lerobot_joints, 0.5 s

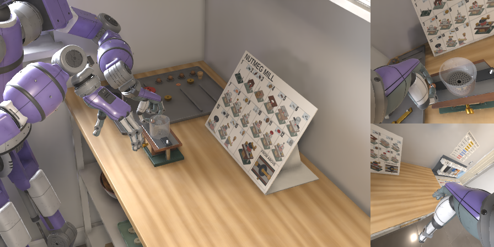R joints 89 50 -61 124 -122 95 -116, 457 -155 315, 0 0 -100, 100 0 0, 96, tips 15 -12 123, 21 106 124, 4 106 125, -13 107 122. L joints 31 61 -50 130 18 -99 119, 345 289 69, 7 -10 -99, -50 -87 5, 4, tips 17 -32 107, 18 -59 108, 6 -44 64, -10 -42 58. Torso joints 516. Base. Camera 1050 -1220 1120, -31 79 -54, 93 36 0
{"right_j1.pos": 88.9, "right_j2.pos": 50.3, "right_j3.pos": -61.1, "right_j4.pos": 123.8, "right_j5.pos": -122.4, "right_j6.pos": 95.5, "right_j7.pos": -116.4, "right_grip.pos": 100, "right_thumb_x.pos": 14.9, "right_thumb_y.pos": -12.0, "right_thumb_z.pos": 123.1, "right_index_x.pos": 21.1, "right_index_y.pos": 105.7, "right_index_z.pos": 124.2, "right_middle_x.pos": 3.9, "right_middle_y.pos": 106.3, "right_middle_z.pos": 125.3, "right_ring_x.pos": -12.5, "right_ring_y.pos": 106.7, "right_ring_z.pos": 121.6, "left_j1.pos": 31.2, "left_j2.pos": 61.4, "left_j3.pos": -50.0, "left_j4.pos": 130.5, "left_j5.pos": 17.9, "left_j6.pos": -99.1, "left_j7.pos": 118.6, "left_grip.pos": 4, "left_thumb_x.pos": 17.3, "left_thumb_y.pos": -32.5, "left_thumb_z.pos": 107.1, "left_index_x.pos": 18.2, "left_index_y.pos": -58.8, "left_index_z.pos": 107.9, "left_middle_x.pos": 6.1, "left_middle_y.pos": -44.1, "left_middle_z.pos": 64.3, "left_ring_x.pos": -9.8, "left_ring_y.pos": -42.4, "left_ring_z.pos": 57.8, "t1.pos": 516.3, "forward.pos": 0.0, "left.pos": 0.0, "turn_left.pos": 0.0}

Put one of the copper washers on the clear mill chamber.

{"right_j1.pos": 88.9, "right_j2.pos": 50.3, "right_j3.pos": -61.1, "right_j4.pos": 123.8, "right_j5.pos": -122.4, "right_j6.pos": 95.5, "right_j7.pos": -116.4, "right_grip.pos": 100, "right_thumb_x.pos": 14.9, "right_thumb_y.pos": -12.0, "right_thumb_z.pos": 123.1, "right_index_x.pos": 21.1, "right_index_y.pos": 105.6, "right_index_z.pos": 124.3, "right_middle_x.pos": 3.9, "right_middle_y.pos": 106.3, "right_middle_z.pos": 125.3, "right_ring_x.pos": -12.6, "right_ring_y.pos": 106.7, "right_ring_z.pos": 121.6, "left_j1.pos": 31.1, "left_j2.pos": 61.4, "left_j3.pos": -50.1, "left_j4.pos": 130.3, "left_j5.pos": 17.8, "left_j6.pos": -98.9, "left_j7.pos": 118.6, "left_grip.pos": 9, "left_thumb_x.pos": 17.2, "left_thumb_y.pos": -28.7, "left_thumb_z.pos": 107.1, "left_index_x.pos": 18.2, "left_index_y.pos": -61.9, "left_index_z.pos": 108.1, "left_middle_x.pos": 6.1, "left_middle_y.pos": -44.1, "left_middle_z.pos": 64.2, "left_ring_x.pos": -9.8, "left_ring_y.pos": -42.5, "left_ring_z.pos": 58.2, "t1.pos": 516.3, "forward.pos": 0.0, "left.pos": -0.1, "turn_left.pos": 0.0}
